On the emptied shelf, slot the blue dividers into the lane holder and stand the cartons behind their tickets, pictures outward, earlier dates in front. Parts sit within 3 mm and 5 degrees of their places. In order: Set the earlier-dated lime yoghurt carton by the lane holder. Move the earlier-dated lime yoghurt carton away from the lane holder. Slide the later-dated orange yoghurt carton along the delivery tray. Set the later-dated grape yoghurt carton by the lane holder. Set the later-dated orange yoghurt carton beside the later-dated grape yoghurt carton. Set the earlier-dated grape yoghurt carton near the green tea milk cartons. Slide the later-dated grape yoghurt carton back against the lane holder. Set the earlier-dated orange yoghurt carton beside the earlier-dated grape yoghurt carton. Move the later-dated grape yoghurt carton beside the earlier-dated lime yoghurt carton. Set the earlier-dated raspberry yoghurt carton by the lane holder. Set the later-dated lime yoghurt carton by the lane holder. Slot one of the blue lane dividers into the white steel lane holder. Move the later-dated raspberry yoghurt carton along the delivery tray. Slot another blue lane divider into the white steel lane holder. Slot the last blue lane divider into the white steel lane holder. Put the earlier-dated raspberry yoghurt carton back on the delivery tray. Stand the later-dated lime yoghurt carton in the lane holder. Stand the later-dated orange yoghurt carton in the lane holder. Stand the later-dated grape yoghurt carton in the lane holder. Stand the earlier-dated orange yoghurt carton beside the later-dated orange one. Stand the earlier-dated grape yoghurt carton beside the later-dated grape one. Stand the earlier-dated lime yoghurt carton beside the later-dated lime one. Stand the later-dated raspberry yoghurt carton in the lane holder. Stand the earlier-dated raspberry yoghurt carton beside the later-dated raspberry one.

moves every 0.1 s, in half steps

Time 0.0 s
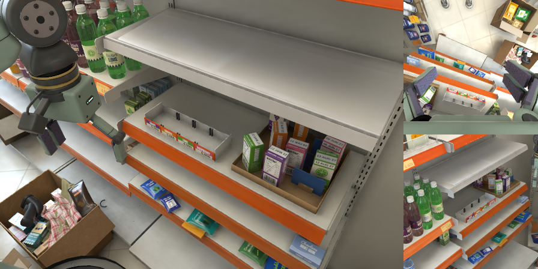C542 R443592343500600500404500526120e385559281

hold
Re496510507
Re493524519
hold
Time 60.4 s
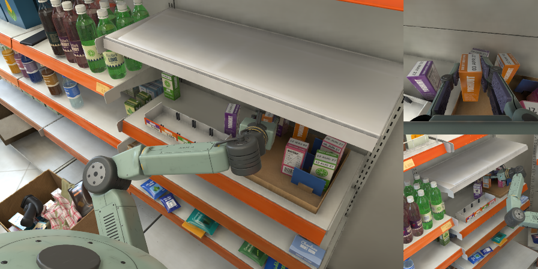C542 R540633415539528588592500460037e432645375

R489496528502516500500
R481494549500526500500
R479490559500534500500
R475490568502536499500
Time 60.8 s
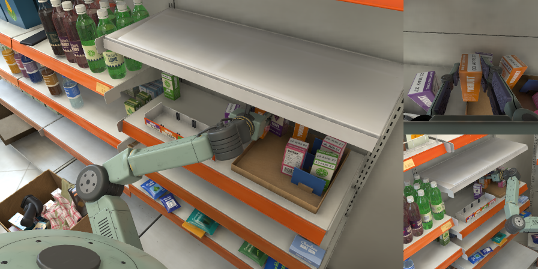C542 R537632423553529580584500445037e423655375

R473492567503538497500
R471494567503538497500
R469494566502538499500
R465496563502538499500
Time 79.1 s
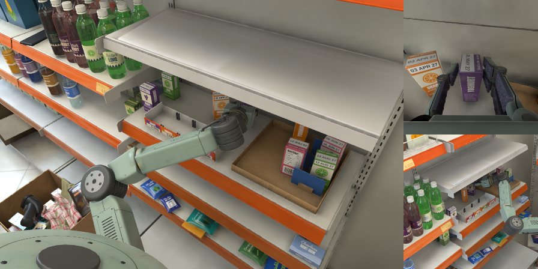C542 R529641443531529590595500467048e426656377

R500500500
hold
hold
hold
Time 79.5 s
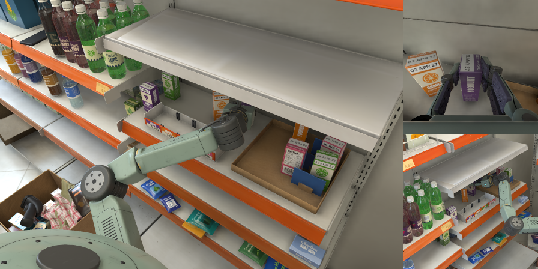C542 R529641443531529590595500467037e426656377

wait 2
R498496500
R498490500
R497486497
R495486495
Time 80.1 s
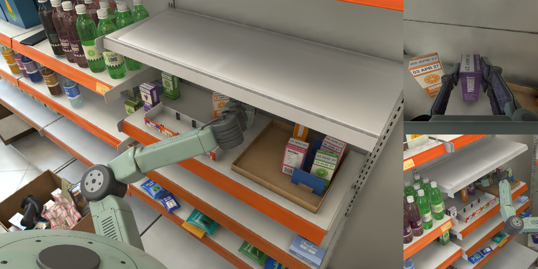C542 R528639443531529590595500467037e426656377

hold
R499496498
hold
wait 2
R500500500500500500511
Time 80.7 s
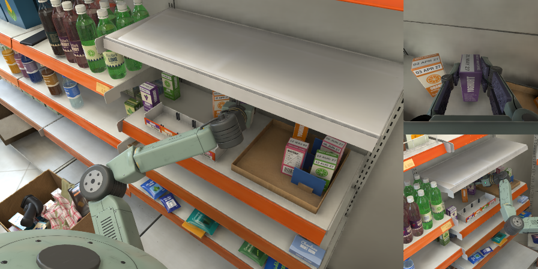C542 R528639442531529590595500467037e426655376

hold
hold
hold
hold
hold
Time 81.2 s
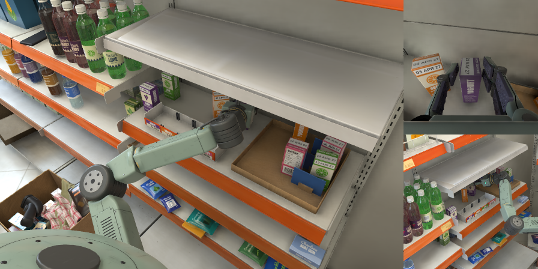C542 R528639442531529590595500467048e426655376

R500506502500498500500
R500512502
R500514502
R500508502
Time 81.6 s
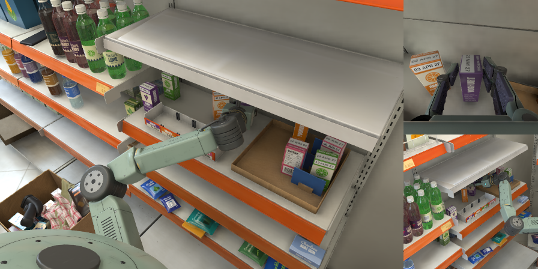C542 R528641443530529591595500468048e426656376

R500504500
hold
hold
R500500500500500500487
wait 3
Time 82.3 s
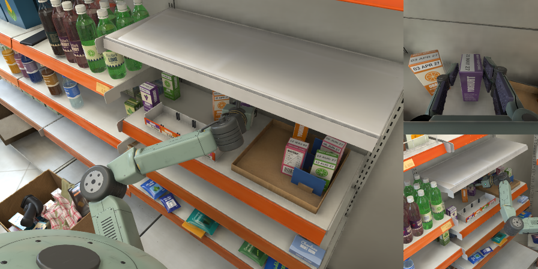C542 R528641443530529591595500468048e426656376

hold
hold
hold
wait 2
R498494500
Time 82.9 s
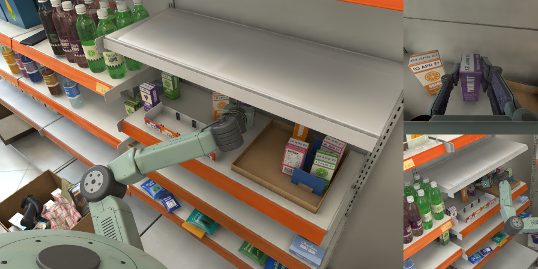C542 R528641443530529591595500468037e426656376

R498488500
R493486494
R492488490
R494492492
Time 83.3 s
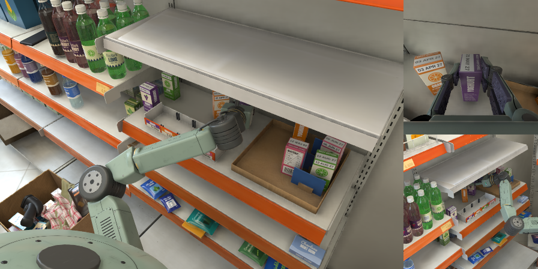C542 R527639442530529591595500468037e425656376

hold
hold
R485498486
R472498470
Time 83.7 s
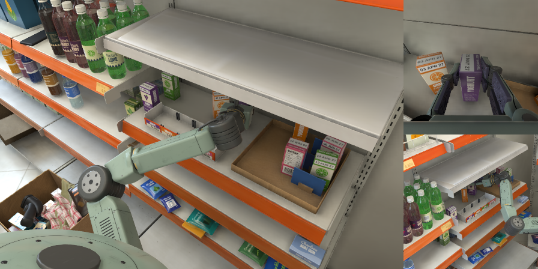C542 R526639440530530591595500468037e424655375

R459496457
R455500451
R461504459
R476510473
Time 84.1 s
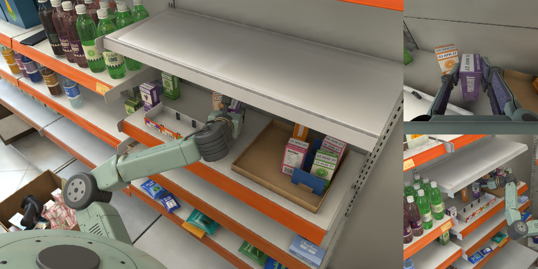C542 R517639432531529591595500468037e416657371

R489512487
R495512495
R500508500
hold
